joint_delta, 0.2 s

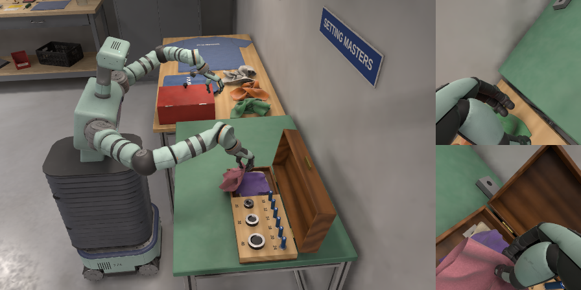R joints 90 77 -61 75 105 -81 46, 667 -381 956, -7 0 -100, 100 -1 -7, 0, tips 14 35 103, 18 46 105, 4 45 104. L joints 102 69 -62 103 102 -92 78, 603 175 1008, 1 0 -100, -99 16 -1, 40, tips 13 -13 104, 18 -66 105, 3 -65 105. Torso joints 142. Base. Camera 482 -1397 1847, 7 80 -60, 100 -10 -2

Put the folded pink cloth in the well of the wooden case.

R501449498426481512465500t501509496i499493498m500497499 L500500500500500500499499t500500500i500500500m500500500
